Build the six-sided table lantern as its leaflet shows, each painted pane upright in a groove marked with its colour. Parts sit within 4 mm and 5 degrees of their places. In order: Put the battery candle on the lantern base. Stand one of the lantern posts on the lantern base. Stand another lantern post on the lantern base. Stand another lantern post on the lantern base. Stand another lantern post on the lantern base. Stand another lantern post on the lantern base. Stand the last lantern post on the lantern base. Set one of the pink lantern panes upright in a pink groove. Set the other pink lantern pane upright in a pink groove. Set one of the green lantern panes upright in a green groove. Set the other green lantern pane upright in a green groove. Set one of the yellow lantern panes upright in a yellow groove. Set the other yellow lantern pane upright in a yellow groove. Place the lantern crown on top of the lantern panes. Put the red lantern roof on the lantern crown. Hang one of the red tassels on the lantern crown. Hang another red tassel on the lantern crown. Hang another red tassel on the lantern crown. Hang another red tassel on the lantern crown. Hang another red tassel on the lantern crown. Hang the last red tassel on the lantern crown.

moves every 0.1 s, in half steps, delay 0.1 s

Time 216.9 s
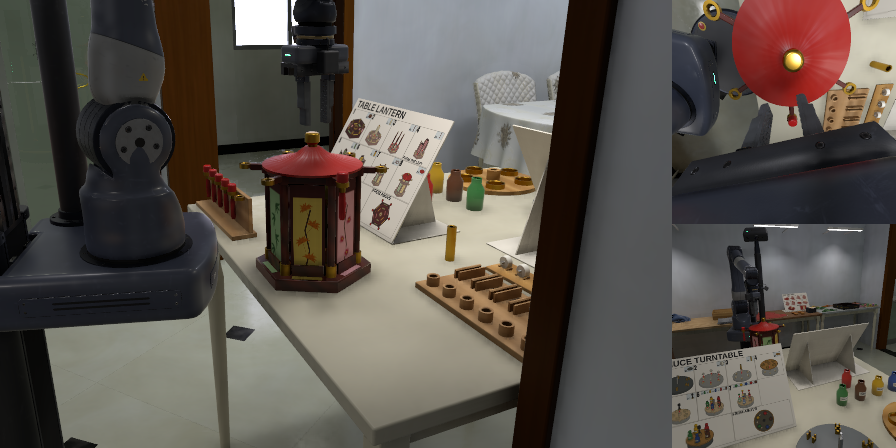C519 R487545517500600500577500564035e429450468

R438518586
R440524584
R440528584
R440532582
R442536582
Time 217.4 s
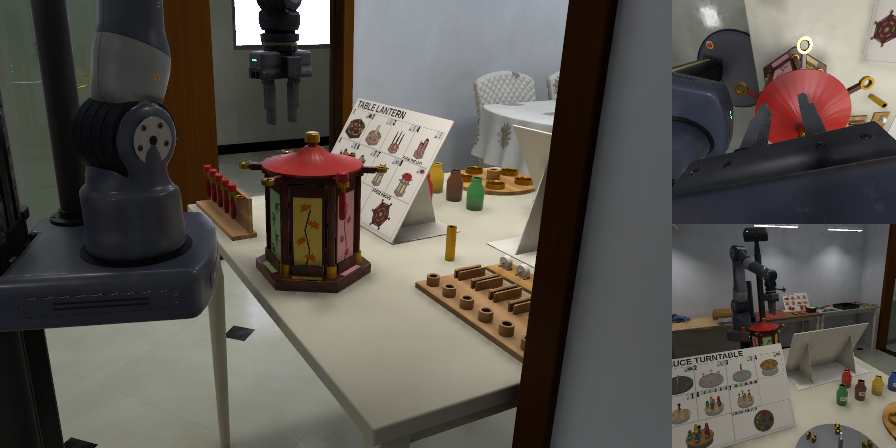C519 R470550541500600500577500564037e433451478

R444540581500500502500
R445542579
R445546577
R445550577
R447552575
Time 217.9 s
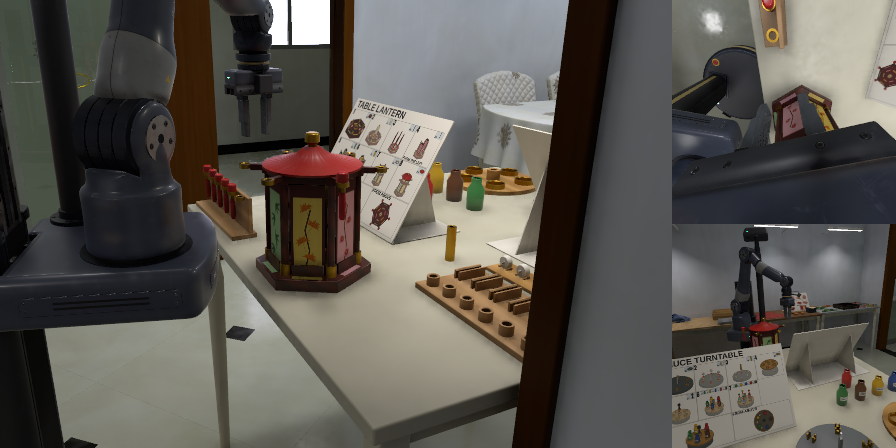C519 R456560561500600499577501564037e434455493

R448558572
R451564568
R456566561
R468564547
R479556530
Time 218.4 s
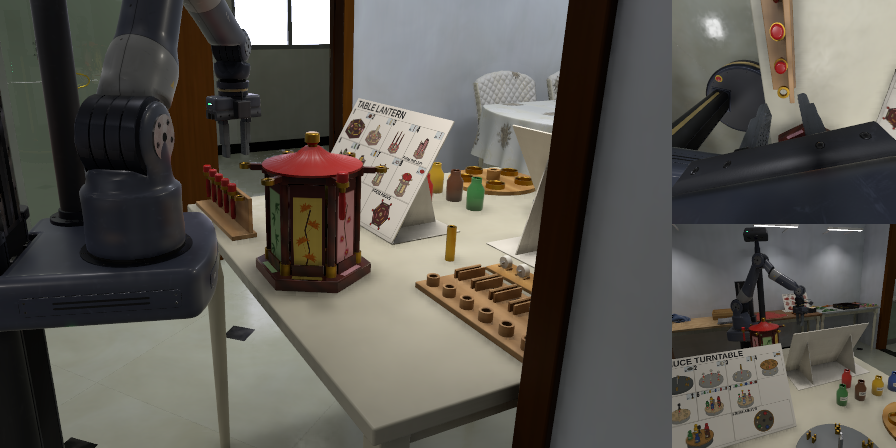C519 R443576580500600499577501564037e432465514

R488542514
R495526505500502500500
R500512500
hold
hold
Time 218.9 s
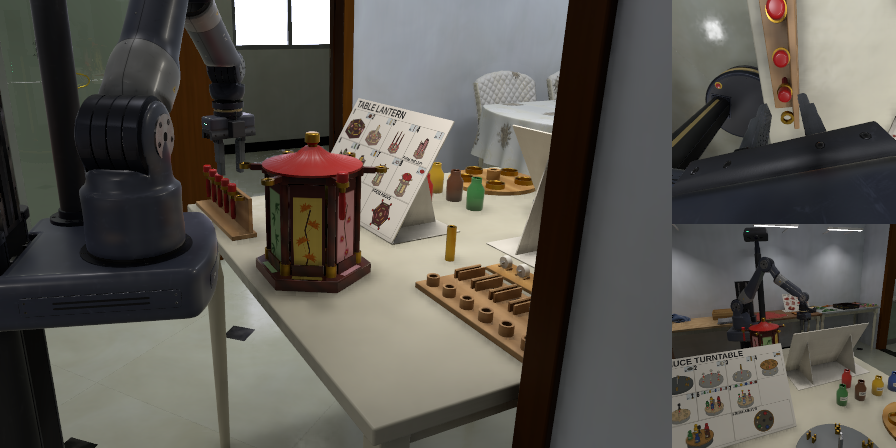C519 R439586584500600499578501563037e432471522

hold
R500508498
R500520498
R500534498502498500500
R502542498
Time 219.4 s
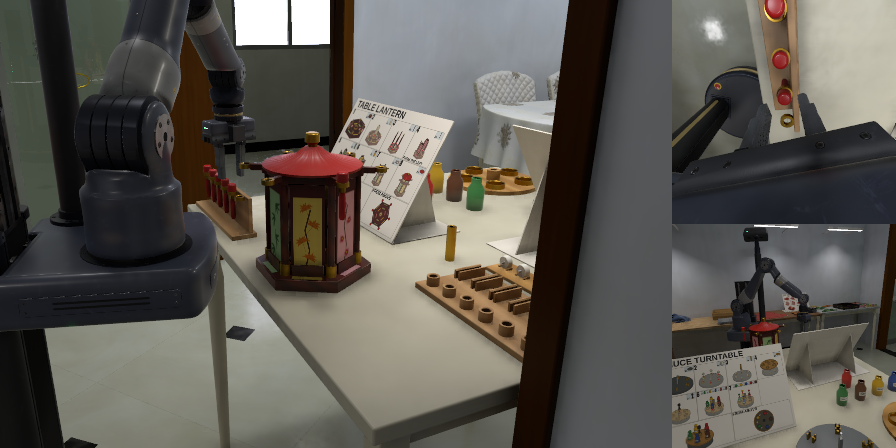C519 R439589584500600499578501563037e432472523

R502534498
R500522500
hold
R500500498
R502498498500500500473
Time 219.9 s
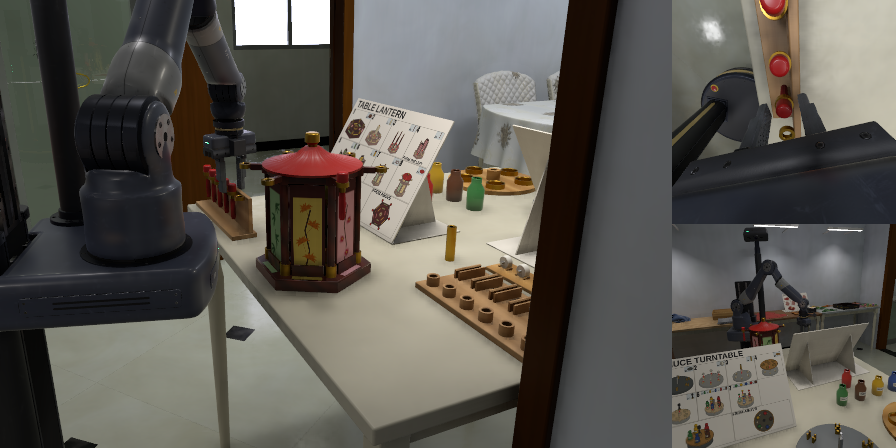C519 R439596584500600500577500564037e432475527

hold
hold
hold
hold
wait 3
R500488498
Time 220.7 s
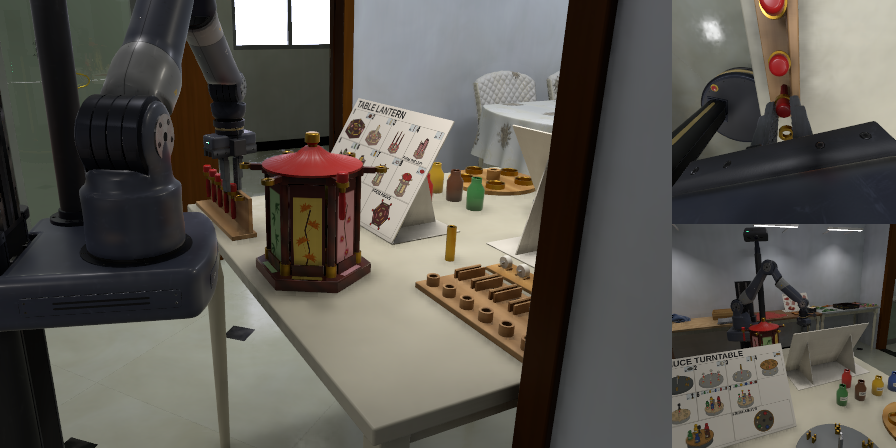C519 R440596584500600500577500564019e433475527

R500474498
R500460498
R500450498
R500448498
R500446498
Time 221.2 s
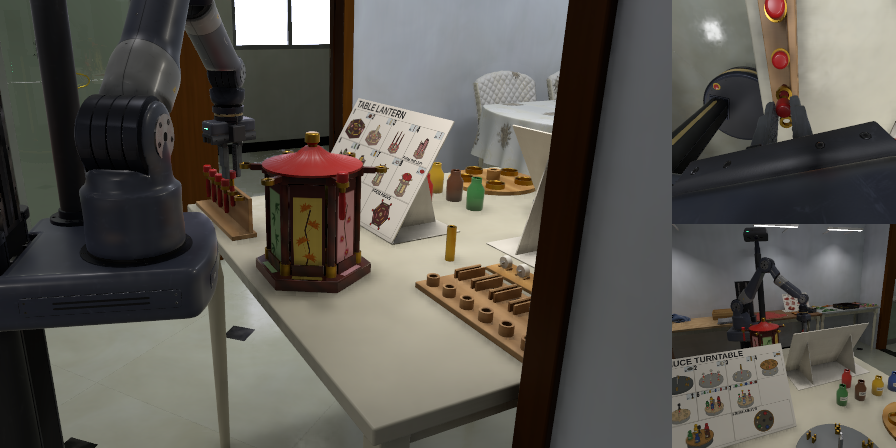C519 R440586584500600500577500564019e432470521

R502446498
R503442495
R516432485
R530422474500498500500
R546422463
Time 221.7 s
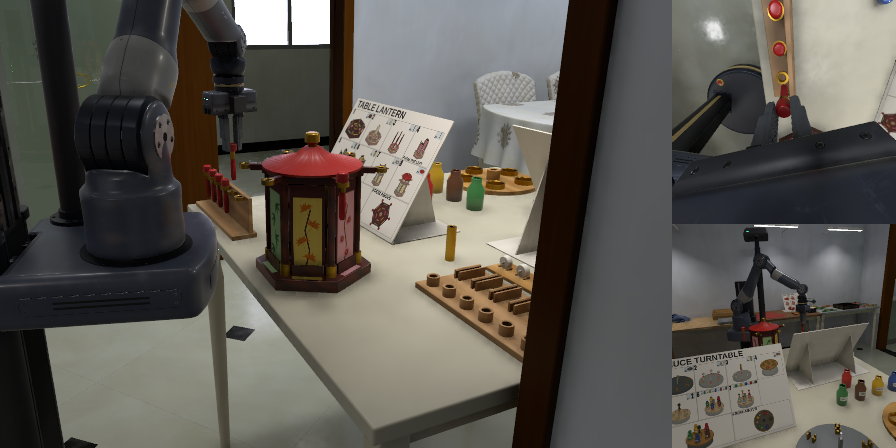C519 R442570582500600500577500564019e431465514

R557428455500498500500
R566436447500496500500
R569442443
R573446442500496498500
R575452442
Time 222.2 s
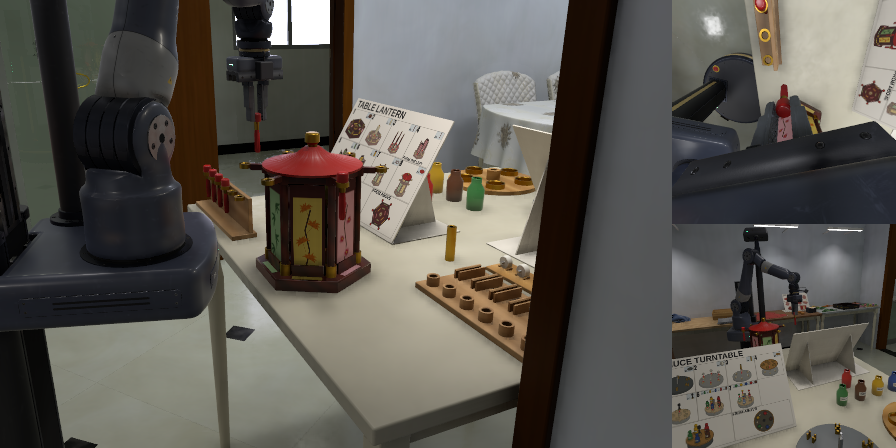C519 R459552569499600501575500566019e435457498

R578458437498496500500
R576462437
R578466439500498498500
R580468437500496498500
R580472435
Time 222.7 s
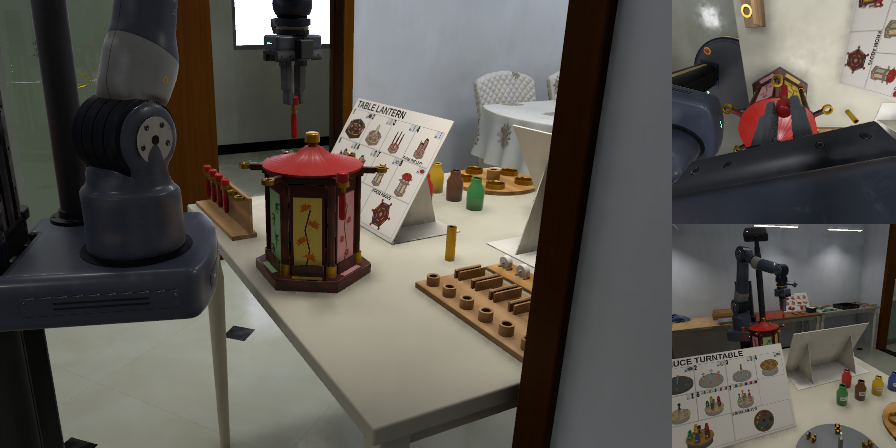C519 R482541551500600500573500569019e438453485

R580474435500496500500
R584480434
R584484434500496498500
R584492434500496498500
R582500434
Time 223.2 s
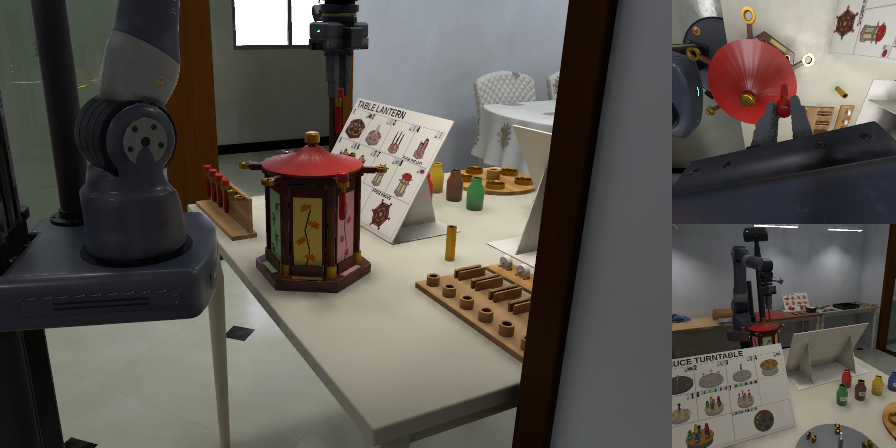C519 R503536536500600501570500571019e442453481

R576512439498496500500
R568524447
R546538463
R523544480
R508536490
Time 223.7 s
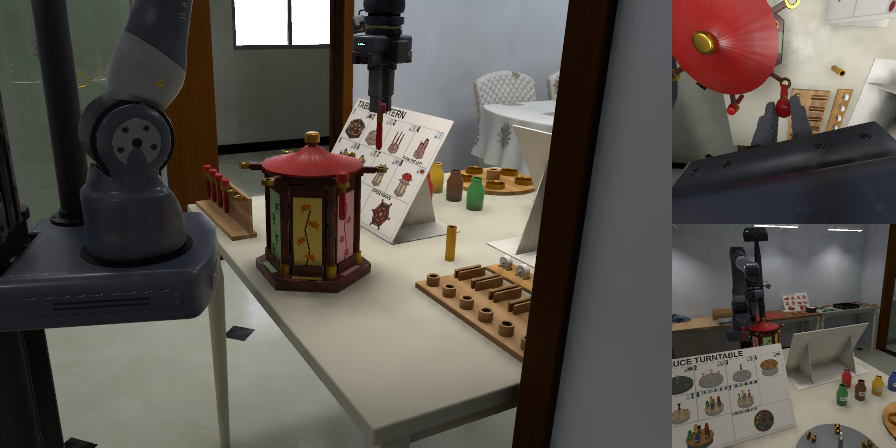C519 R520544523499600500569501573019e453456481

R501524496
R500512498
hold
hold
R498498498
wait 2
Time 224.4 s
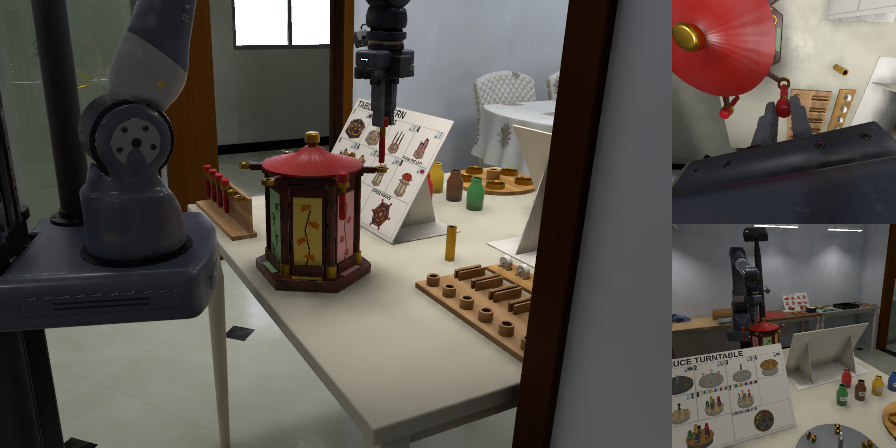C519 R520547522499600500569500573019e454456481

hold
R498498498
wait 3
R498504498
R498508498
R500510500
R500512500
R500518498
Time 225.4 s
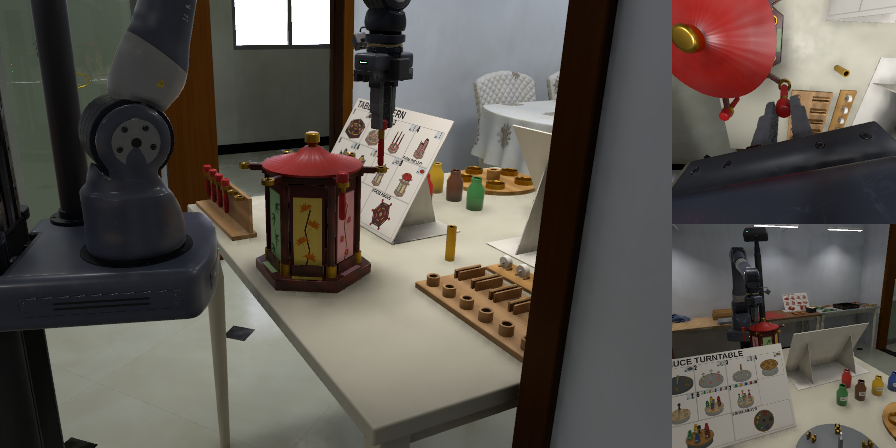C519 R520549522499600500569500573019e454456481

R497524496
R498532498
R500538498
R500538498
R498538498
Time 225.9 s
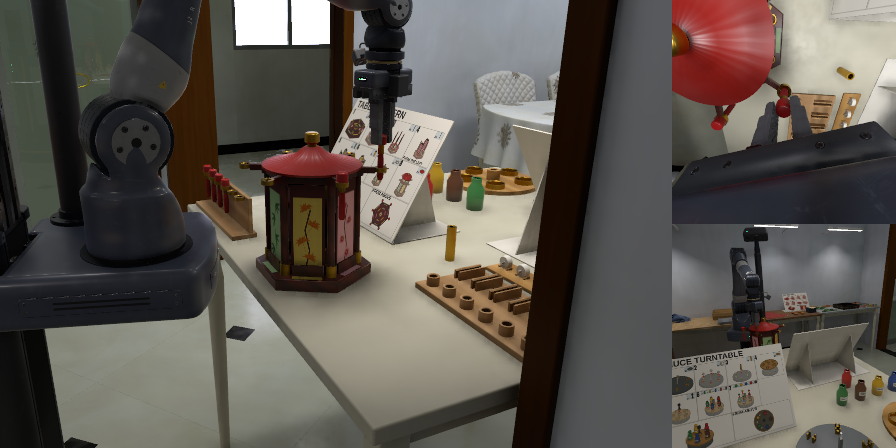C519 R520556522499600500569500573019e457458483

R498534498
R500528498
R500520498502498500500
R500512498
hold
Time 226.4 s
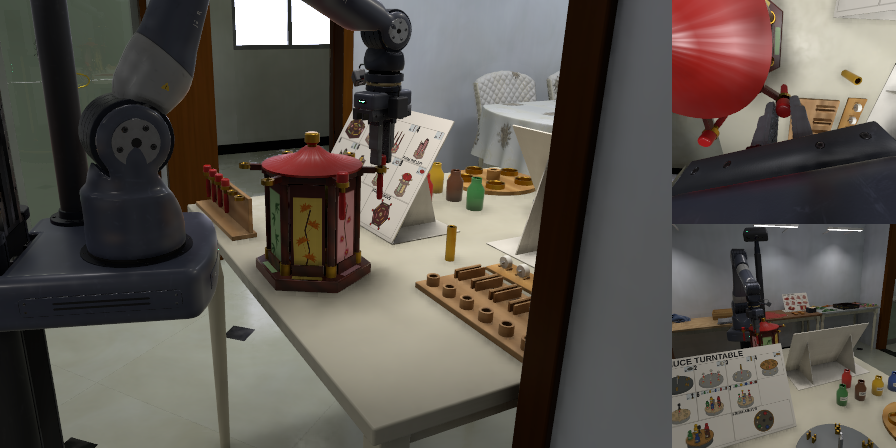C519 R520565522499600500568500573019e460460485

hold
hold
R498498498500500500516
hold
hold
R500500498
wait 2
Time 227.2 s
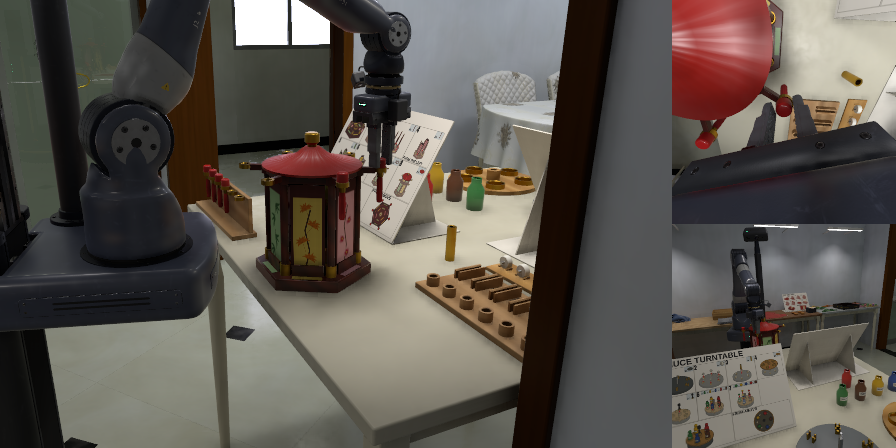C519 R520566522499600501568500573034e460460485

hold
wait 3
R500488498
R498474498
R494456501
R487444508
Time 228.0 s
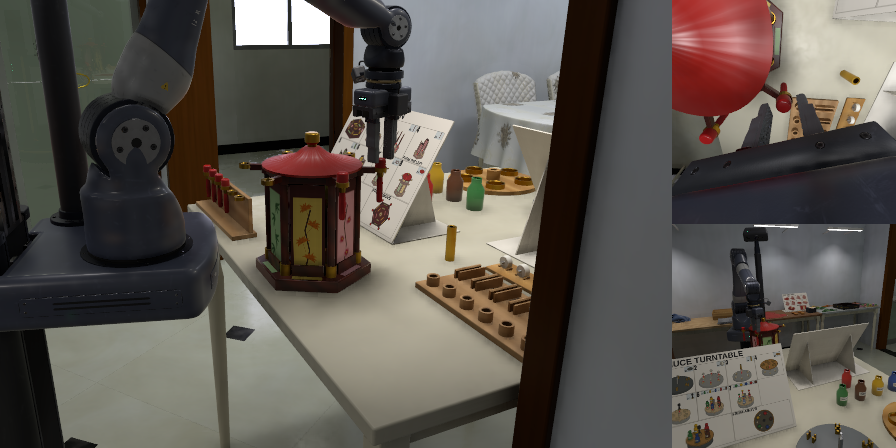C519 R520561523499600501568500573035e458458484

R469446522
R452458537
R434476553
R424492563
R422504565
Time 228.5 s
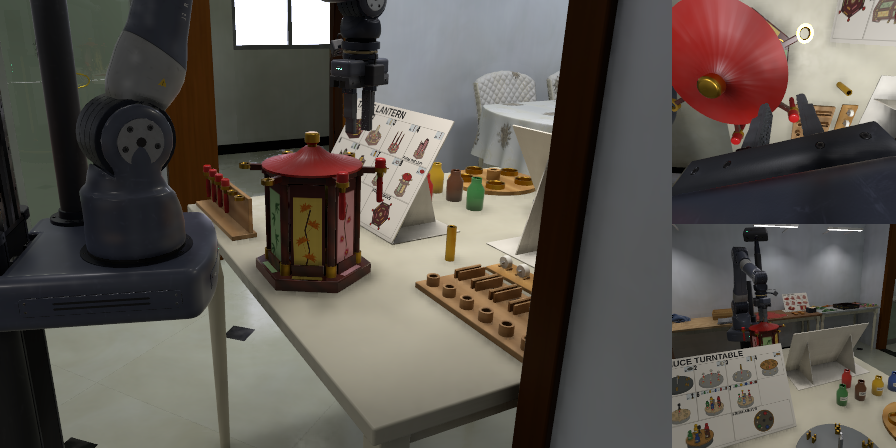C519 R506552534500600500568500573035e448455484

R422510565500500500503
R420516565
R420522563
R422526563
R424528563
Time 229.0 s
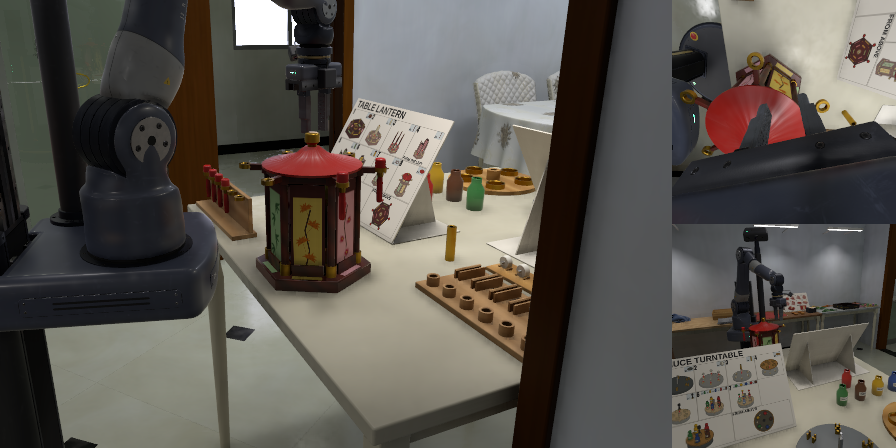C519 R486556551500600500568500573038e444455489

R426530562
R424530563
R424532563
R426534560
R428538560500500500500
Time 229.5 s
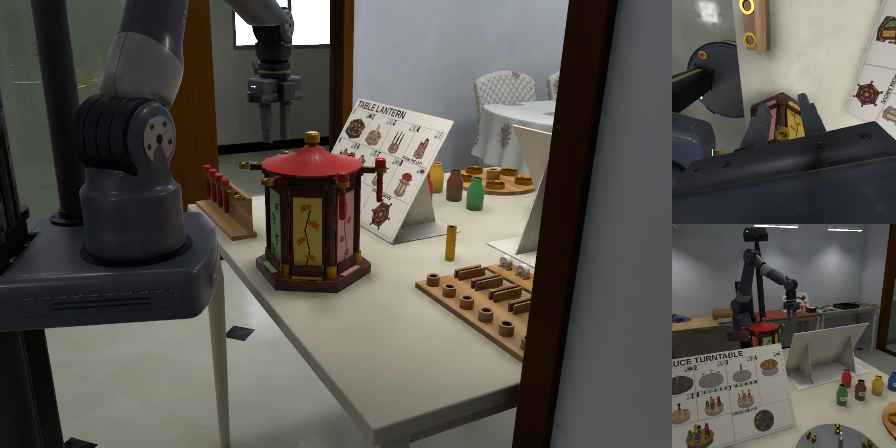C519 R464566570500600500568500573038e439460503

R428538560
R428540560
R429540558
R431542557
R435542555
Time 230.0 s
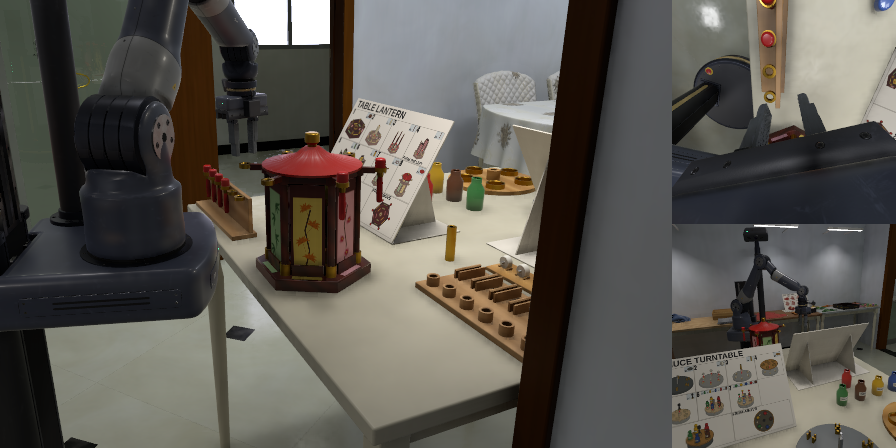C519 R446576585501600499568500573038e434467516

R447540544
R457536534
R473526521
R486516511
R496508501
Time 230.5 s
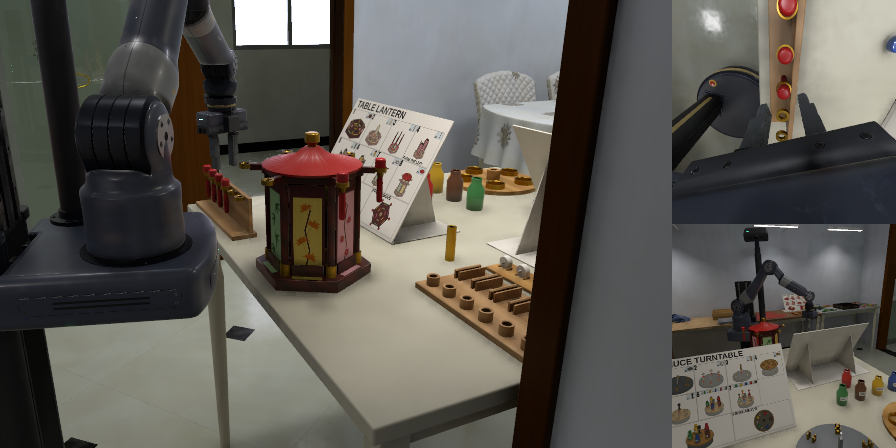C519 R434586595501600499568500573038e429475527

R500502498
hold
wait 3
R504498497
hold
hold
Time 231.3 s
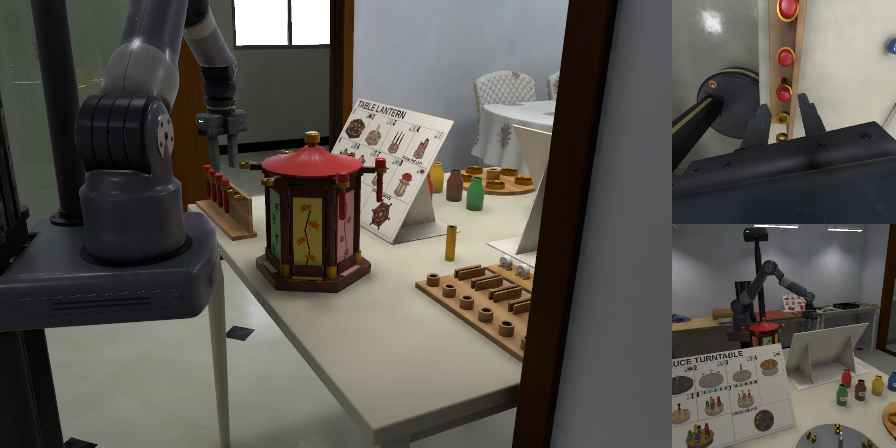C519 R434586595500600500568500573038e429476528

hold
R500510498
R500520498
R500534498
R500542498
R500536500498500502500
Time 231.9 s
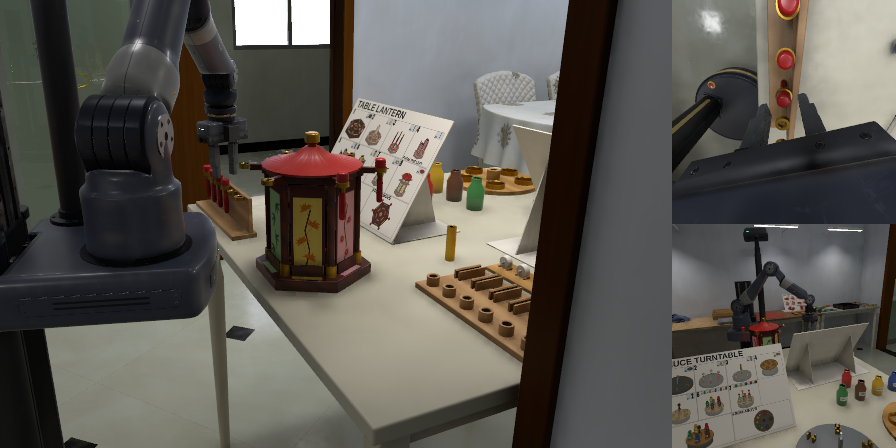C519 R434593595500600499568500573038e429479531

R500522500
R500510498
hold
hold
R500498498502500500473
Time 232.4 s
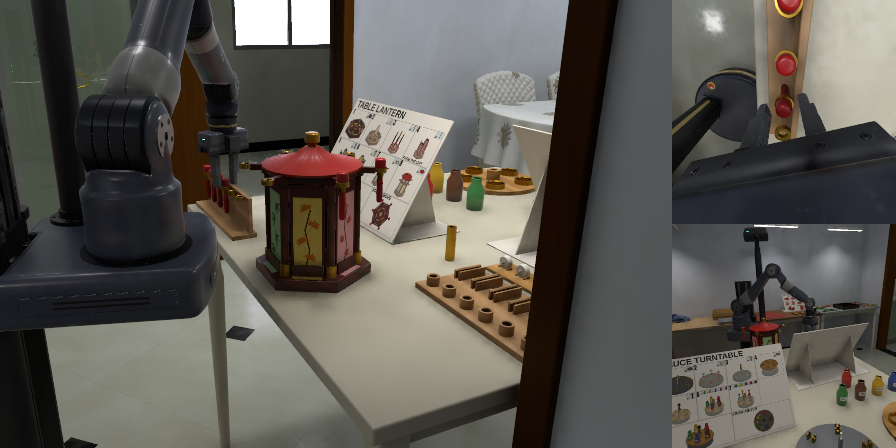C519 R434597595499600499568501573038e430481532

hold
R502498498
hold
hold
hold
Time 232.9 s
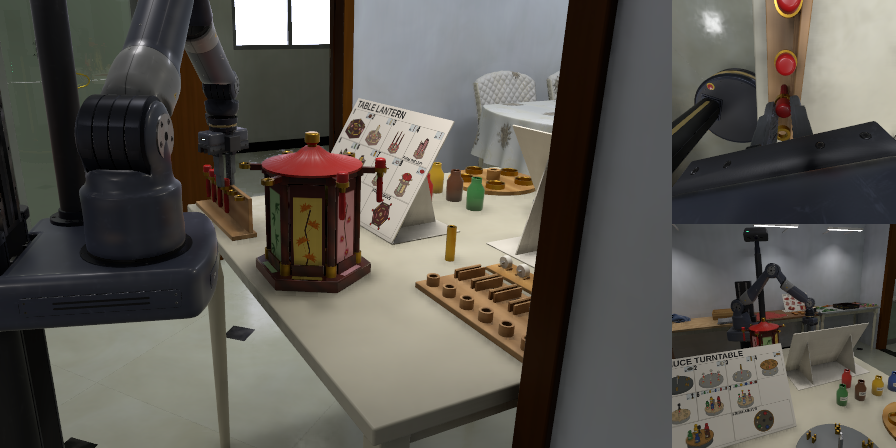C519 R434596595499600499568501573019e430481532

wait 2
R500488498
R500474498
R500460498
R500452498
R500448498
R500448498
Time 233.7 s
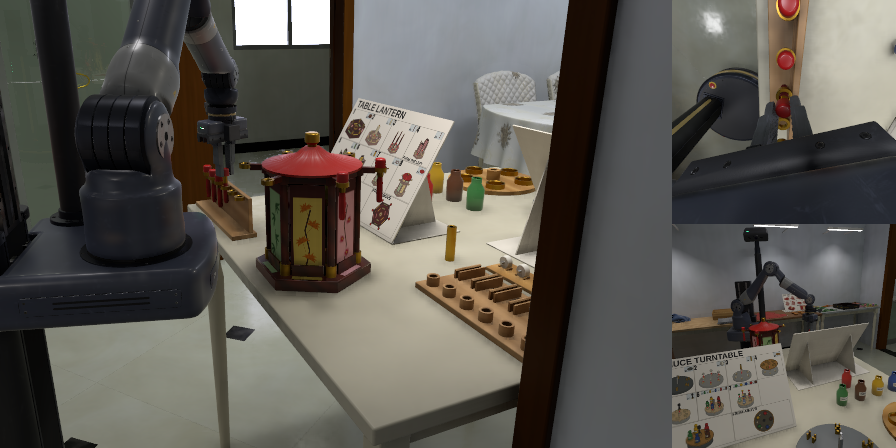C519 R434587595500600500568501573019e429476528

R502446498
R503444493
R510436476
R516428456
R523430435500498500500
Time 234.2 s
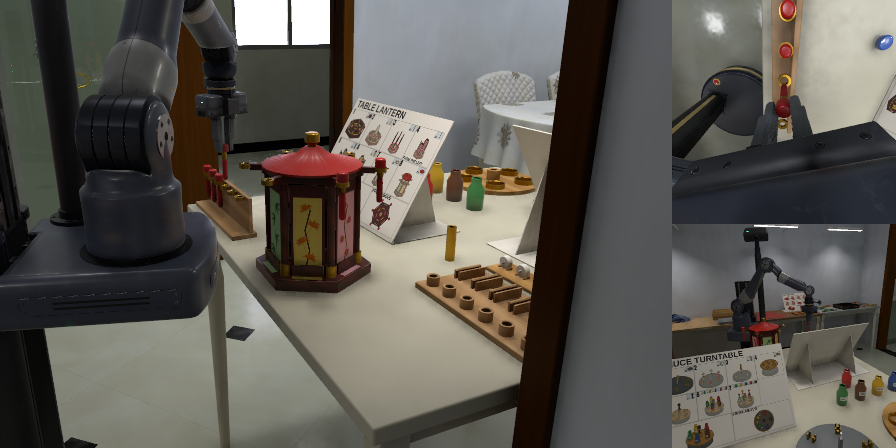C519 R435571592500600500568500573019e429467517

R526438422
R532446417498498500500
R533452413498496500500
R534456408
R534458406
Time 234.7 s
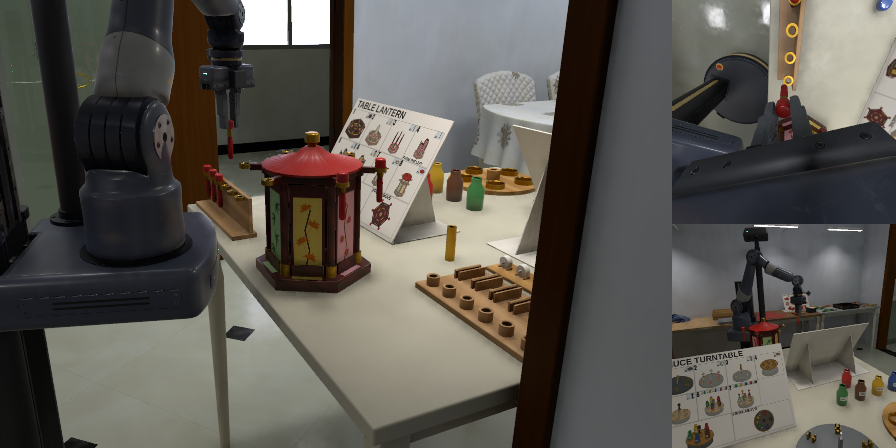C519 R443556570499600500566501575019e430455495

R534460406500498500500
R534464406500496500500
R535466404498496498500
R535470404
R537472404498498500500
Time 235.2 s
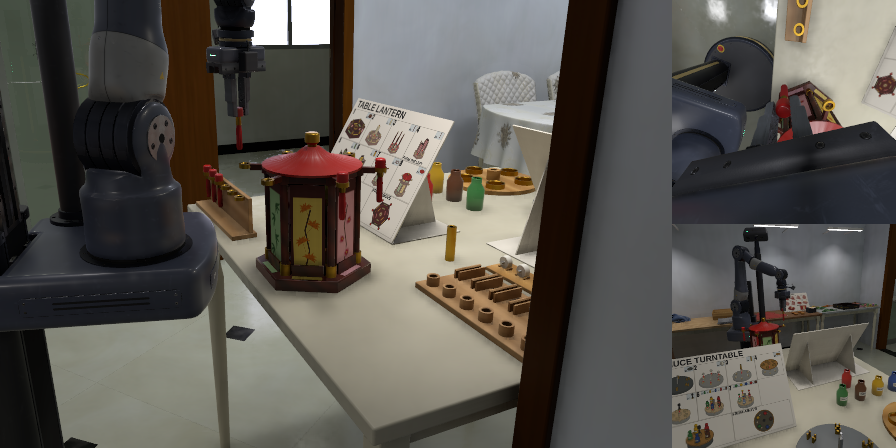C519 R452546545499600500565501576019e427450471

R537474402500496500500
R537478402
R537480402498498498500
R539484401498498500500
R537492402498496500500
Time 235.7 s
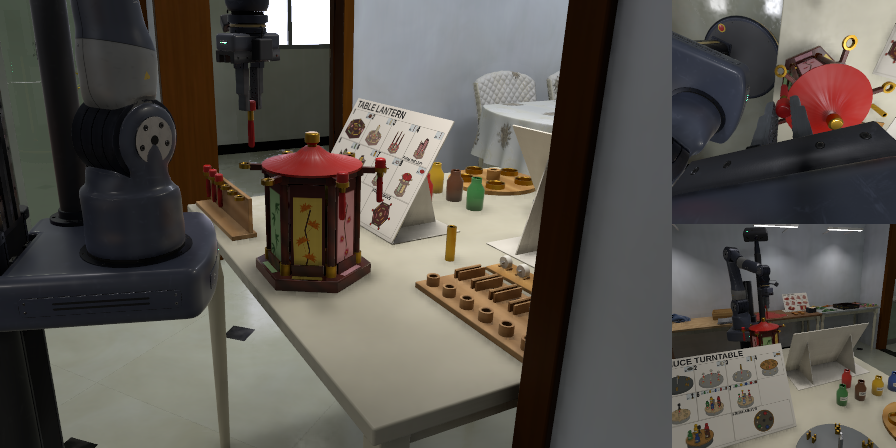C519 R461540522499600500563500578019e419450456

R534502408
R530510421498498498500
R523522445
R515532469
R508530486
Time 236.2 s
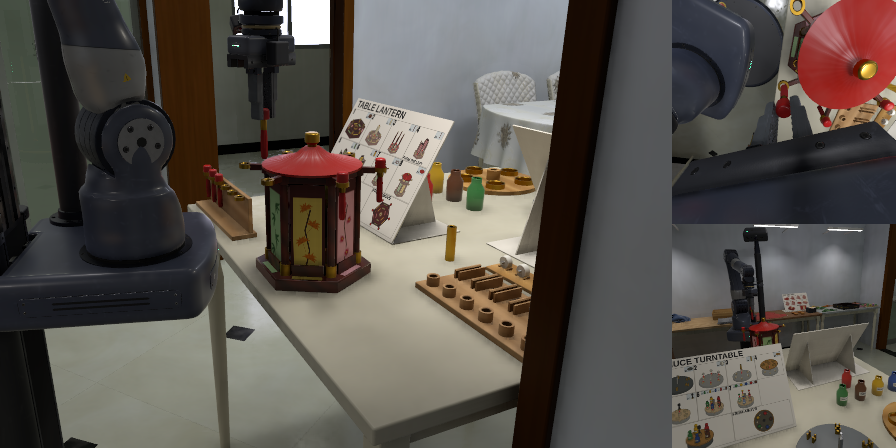C519 R470543499499600500561501579019e409451452

R503522495
R500512498
hold
hold
R502504500
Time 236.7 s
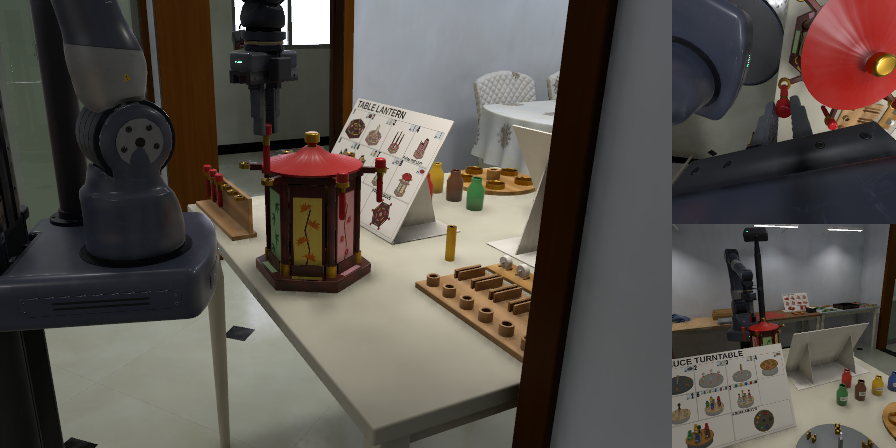C519 R470547498499600499561501579019e410451453

R502508500
R500512500
R500514500
R500518500
R500524500
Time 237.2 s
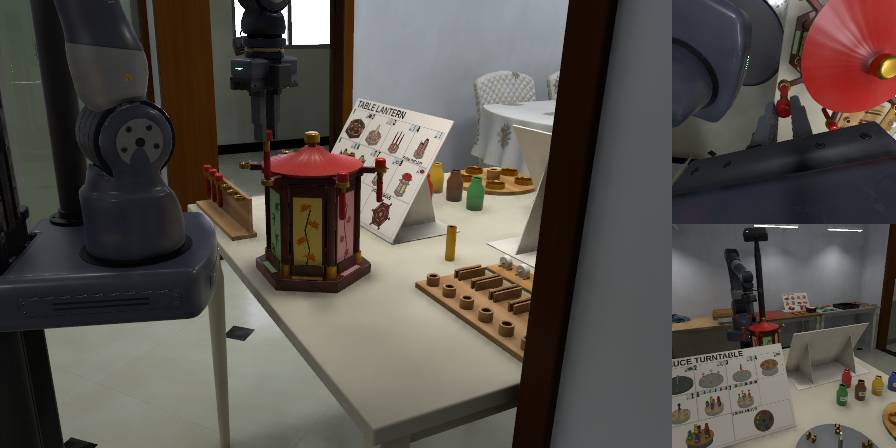C519 R470550499499600499561501579019e412451454

R502532500
R502538498
R500540498
R500542498
R500536500
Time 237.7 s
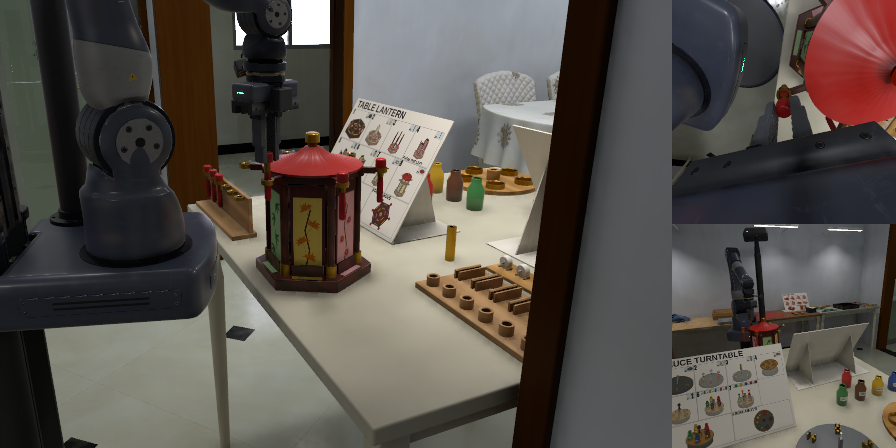C519 R470560498499600499561501579019e416450457

R500528500
R500518500
R500512498
R500506498
hold
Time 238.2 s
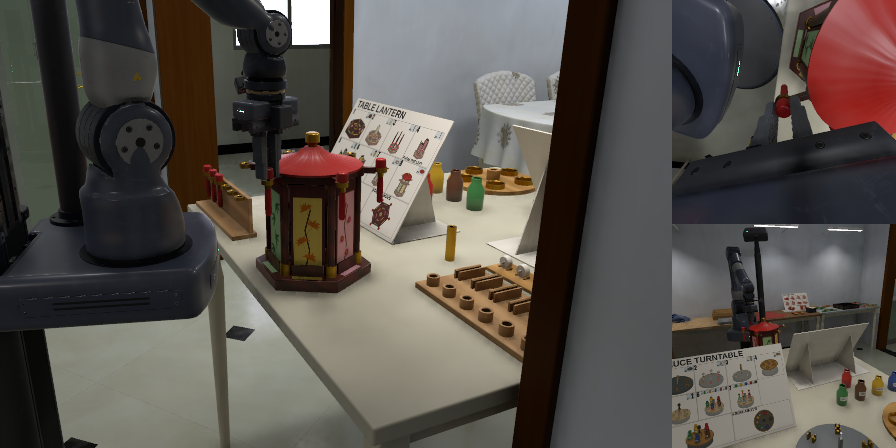C519 R470566498499600499561501579019e421449461

hold
R502500500502500500516
hold
hold
hold
hold
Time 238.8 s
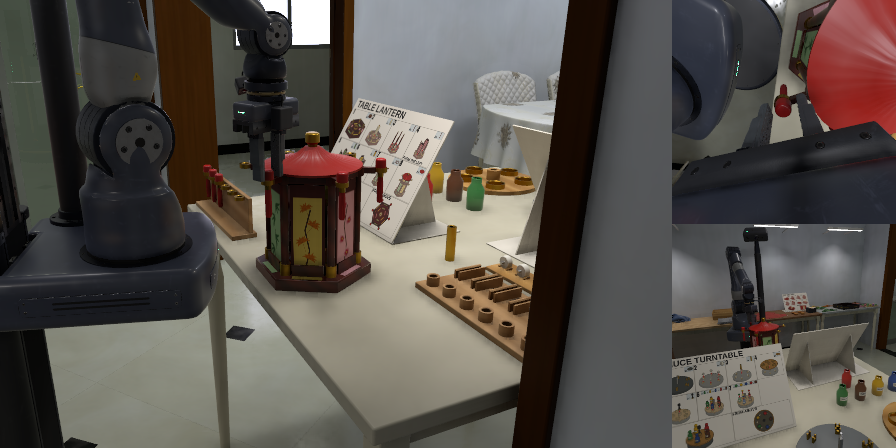C519 R470566499499600500561500579035e421449461

hold
R500488498
R498476500
R497462505
R494454511
R486460535
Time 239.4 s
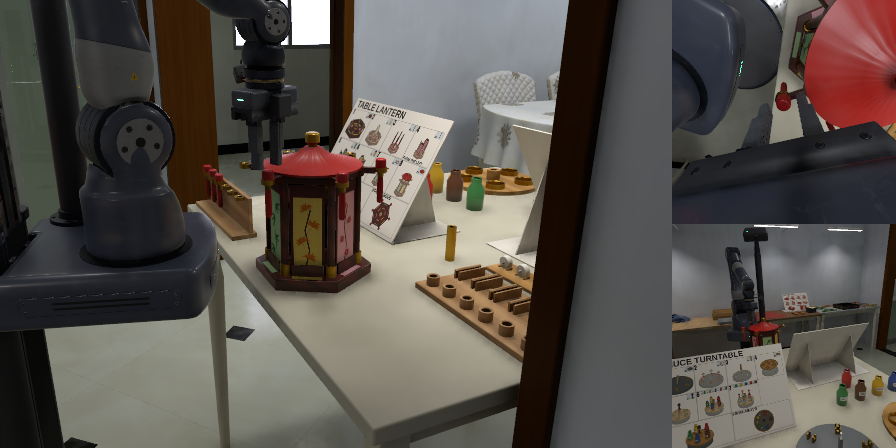C519 R470558500499600500561500579035e416450457

R476472559
R470488579
R466502592
R463512596
R463516596500500502503
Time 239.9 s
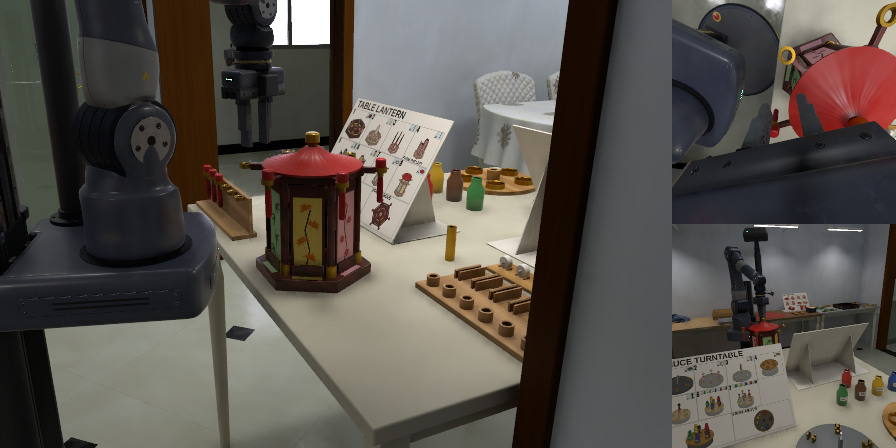C519 R461556521500600499561501579035e424449463

R463520596
R462524594
R464526592
R464528594
R464530594
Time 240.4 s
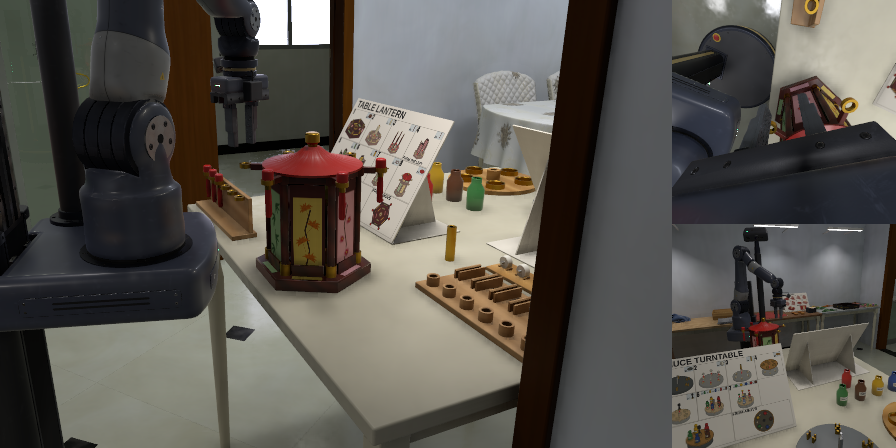C519 R451562547499600499561501579038e431452484

R464532592
R464532592
R464532592
R466534592500500500500
R466536592
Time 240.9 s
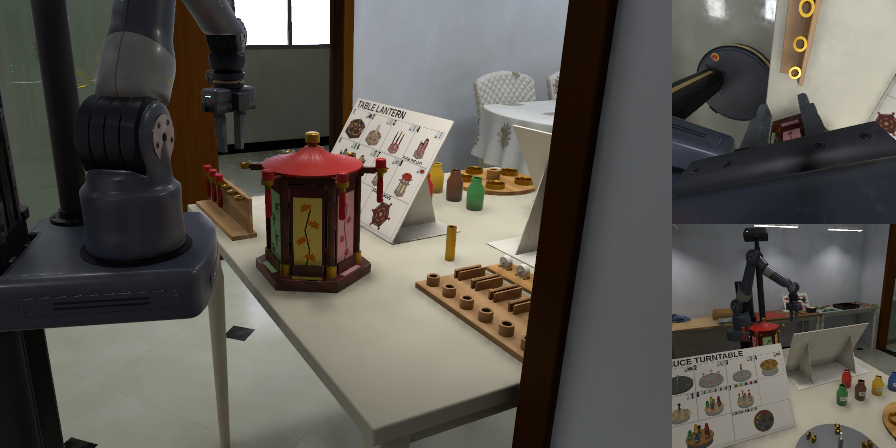C519 R442570570499600499561501579038e431458502

R466538590
R465538588
R465538588
R468536583
R472534570
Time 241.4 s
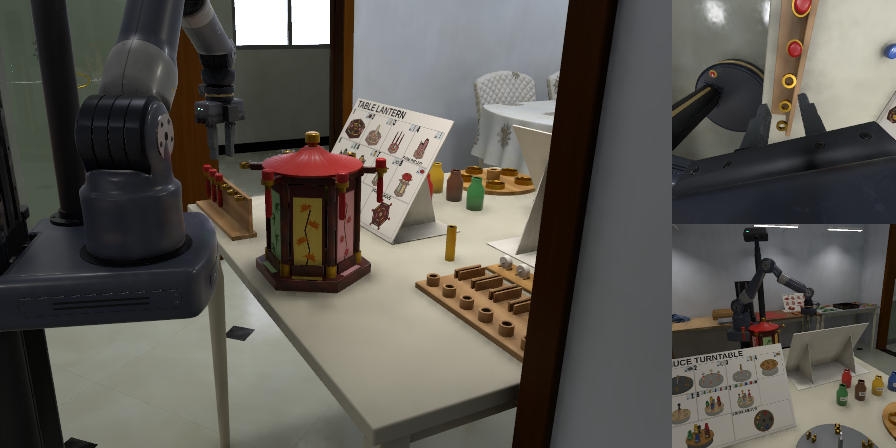C519 R432580595500600498561502579038e429472524

R479528553
R488520535
R493514520
R497508507
hold
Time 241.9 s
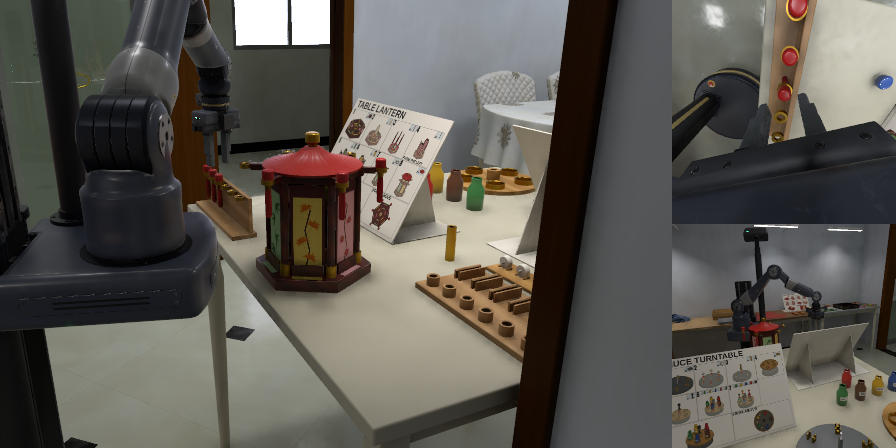C519 R428587606499600498561502579038e426483534

hold
hold
R500508498
R500518498
R500532498
R500540500502500498500
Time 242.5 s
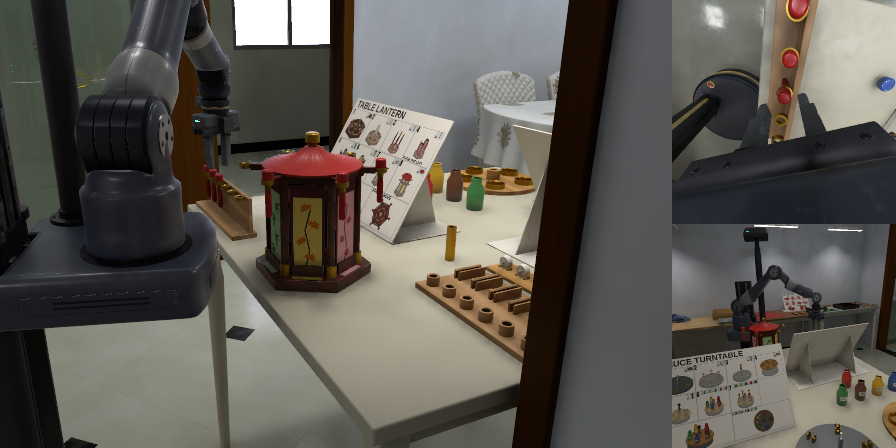C519 R428590606499600499561501579038e426485536

R502536500
R500522498
hold
R500500498
hold
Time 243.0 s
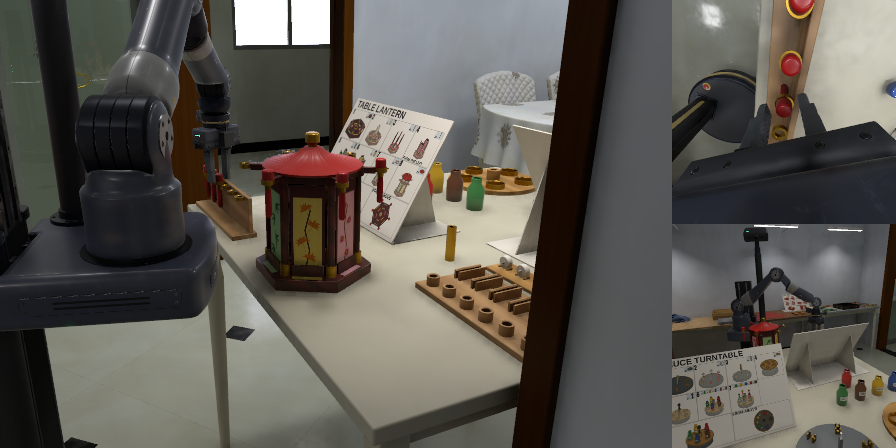C519 R428597606500600499561500579038e426488538

R502498498502500500473
hold
R500498498
hold
hold
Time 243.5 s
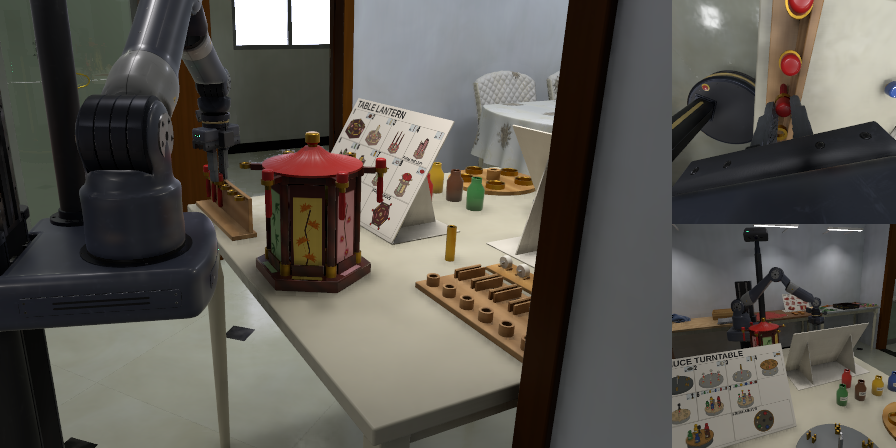C519 R428596606501600500561500579019e426487537

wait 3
R502488498
R500474498
R500458498
R500450498
R502446498
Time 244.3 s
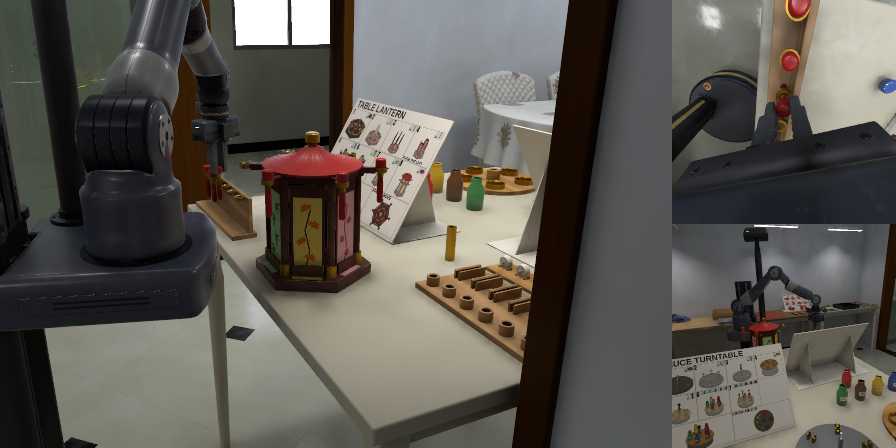C519 R428590606501600500561500579019e426485536

R502446498
R502444498
R505440495
R521432482498498500500
R541424468
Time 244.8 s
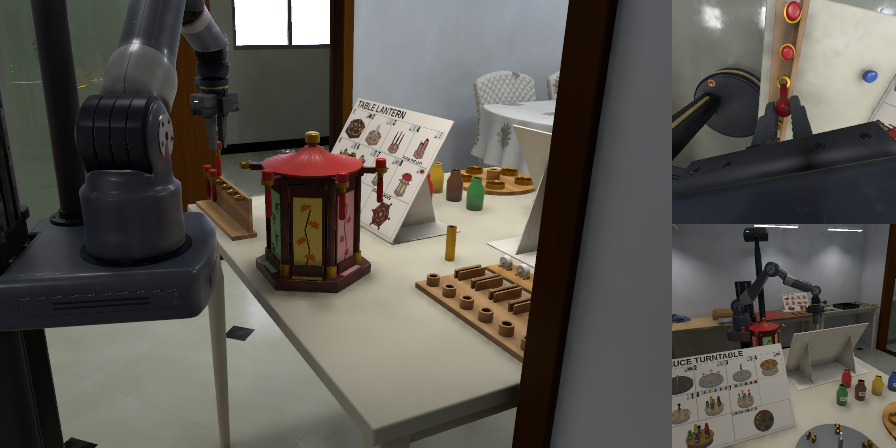C519 R430573605501600500561500580019e427477528

R559426457500496500500
R568436451
R575442446500496500500
R577448443500494500500
R579454443500494500500
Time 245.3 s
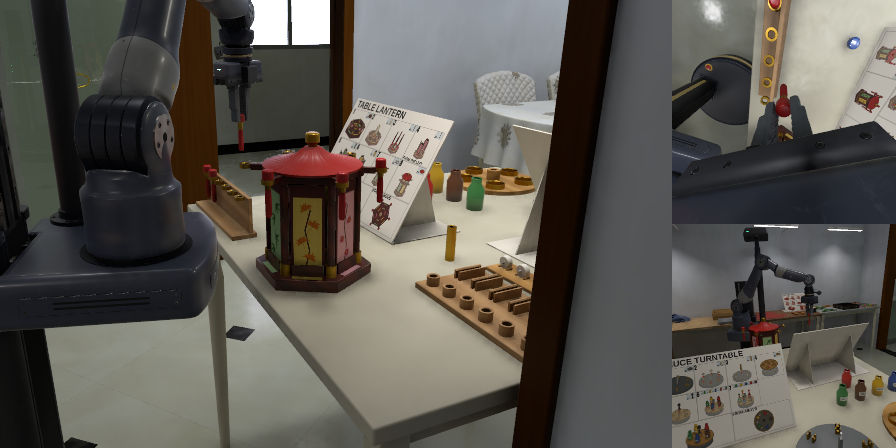C519 R449555592500600500557500582019e434465514

R581456441500496500500
R581460441498496500500
R582462438498494498500
R584466438500494498500
R584470438500494500500
